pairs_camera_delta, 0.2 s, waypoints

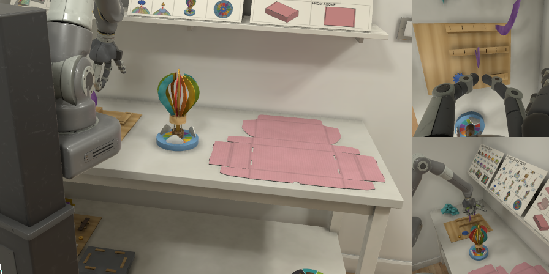R -380 -193 1584, -23 80 56, 27 -50 82, 6, tips 0 -16 176, 30 124 156, 0 13 178, -30 125 157. Base. Camera 666, 5 -91 -41

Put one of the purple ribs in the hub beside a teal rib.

position x=-11 y=+10 z=+11 rotation rx=-0.1 ry=-4.5 rz=-0.9 grip=-1 thumb thumb_x=+0 thumb_y=+1 thumb_z=+0 index index_x=+0 index_y=+0 index_z=+0 middle middle_x=+0 middle_y=-1 middle_z=+0 ring ring_x=+0 ring_y=+1 ring_z=-1 | base forward=+0 left=+0 turn_left=+0.0
